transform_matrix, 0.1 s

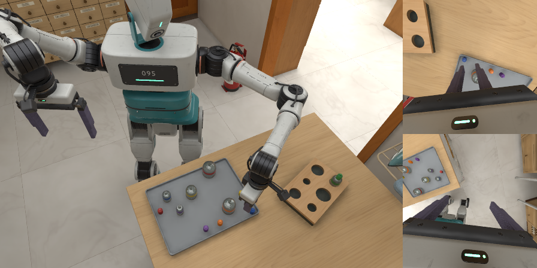R 439 -178 1230, 0 0 -100, 0 -100 0, 128. L 507 371 948, 0 1 -100, 82 -57 -1, 34. Base. Camera 918 208 1871, -61 -2 -80, -4 100 1
right matrix: 1.000 0.001 0.000 0.439 0.001 -1.000 0.000 -0.178 0.000 0.000 -1.000 1.230; gripper: 0.128
left matrix: 0.574 0.819 -0.003 0.507 0.819 -0.574 0.007 0.371 0.004 -0.006 -1.000 0.948; gripper: 0.034
base: 0.000 0.000 0.000

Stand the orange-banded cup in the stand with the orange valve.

right matrix: 1.000 0.000 0.000 0.439 0.000 -1.000 0.000 -0.179 0.000 0.000 -1.000 1.230
left matrix: 0.575 0.818 0.001 0.527 0.818 -0.575 0.003 0.321 0.003 -0.001 -1.000 0.943
